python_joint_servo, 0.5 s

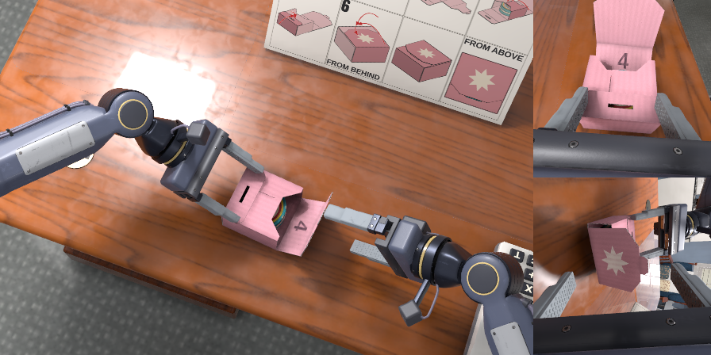R joints 73 71 86 104 -35 53 25, 471 -175 108, 21 87 -44, 11 42 90, 110. L joints 30 69 60 83 -24 56 101, 510 -7 66, -17 -80 -58, -98 21 0, 77. Torso joints 405. Base. Camera 139 -130 1294, 31 7 -95, 22 -97 0
right.servo_j([1.272, 1.231, 1.505, 1.818, -0.606, 0.918, 0.444])
right.gripper.move(0.110)
left.servo_j([0.523, 1.204, 1.044, 1.445, -0.412, 0.982, 1.765])
left.gripper.move(0.077)
torso.move(0.405)
base.move(0.000, 0.000, 0.000)

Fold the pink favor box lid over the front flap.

right.servo_j([1.124, 1.261, 1.372, 1.847, -0.675, 0.734, 0.484])
left.servo_j([0.521, 1.205, 1.037, 1.444, -0.417, 0.983, 1.768])
